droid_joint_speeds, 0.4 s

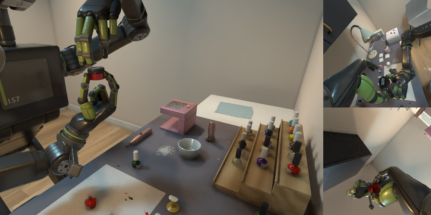R joints 68 31 -94 105 -104 -63 -13, 447 -1 306, 1 0 100, 42 91 0, 25, tips 15 26 124, 24 65 125, 6 65 125, -10 43 55, -22 42 50. L joints 119 25 -79 83 115 -78 2, 450 1 356, -1 -1 -100, -44 90 0, 82, tips 15 0 124, 23 -97 126, 6 -98 125, -10 -40 66, -22 -39 60. Torso joints 265. Camera 803 -304 417, -48 79 -38, 85 52 2

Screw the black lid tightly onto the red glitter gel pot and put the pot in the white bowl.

[0.00, 0.00, 0.00, 0.00, 0.00, 0.00, 0.00, 0.90, 0.002, 0.005, -0.004, -0.001, -0.004, -0.003, 0.000, -0.004, -0.002, 0.000, 0.000, 0.000, 0.000, 0.000, 0.000, 0.22, 0.03, -0.23, 0.21, -0.22, 0.11, 0.73, 0.44, 0.000, -0.022, 0.000, 0.000, 0.032, 0.000, 0.000, 0.036, 0.000, 0.000, 0.000, 0.000, 0.000, 0.000, 0.000, -0.001]
